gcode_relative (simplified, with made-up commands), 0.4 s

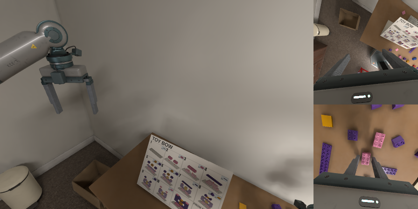R 348 -498 785, 0 0 -100, -48 -88 0, 48. L 599 311 1278, 0 0 -100, 0 -100 0, 128. Base. Camera 146 0 1568, 86 2 -50, 2 -100 0

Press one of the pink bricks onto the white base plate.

G4 P0
